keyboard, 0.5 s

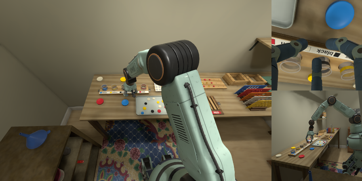R -51 648 484, -9 99 15, -98 -11 17, 34, tips 0 -25 147, 22 12 146, -21 12 147. Base. Camera 734, 0 79 62, 100 0 0

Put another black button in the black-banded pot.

> d109 f17 s45 k6 e6 l3
